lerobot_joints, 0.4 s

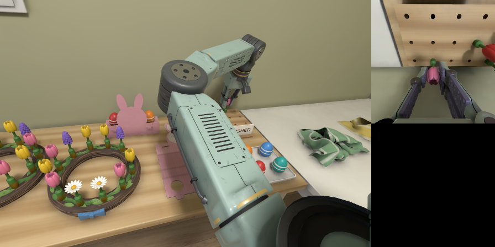R joints 20 105 91 73 88 86 120, 605 -548 77, 22 -15 -97, 56 83 0, 24. Torso joints 552. Camera 311 132 455, 49 -66 -58, -77 -64 8
{"j1.pos": 20.0, "j2.pos": 105.0, "j3.pos": 90.7, "j4.pos": 73.4, "j5.pos": 88.4, "j6.pos": 85.9, "j7.pos": 120.5, "grip.pos": 20, "t1.pos": 551.8}

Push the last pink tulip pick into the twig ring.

{"j1.pos": 18.6, "j2.pos": 109.3, "j3.pos": 87.5, "j4.pos": 72.3, "j5.pos": 85.2, "j6.pos": 89.9, "j7.pos": 122.6, "grip.pos": 17, "t1.pos": 551.8}
